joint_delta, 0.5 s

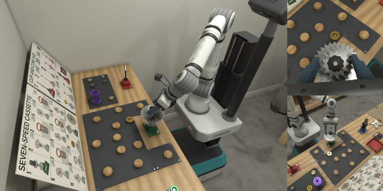R joints -37 -2 118 -38 64 -82, 450 143 154, 41 -39 -83, -69 -73 0, 66. Torso joints 320. Camera 721 701 762, -28 -70 -66, -94 35 3

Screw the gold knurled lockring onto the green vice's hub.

R638532437645469302497
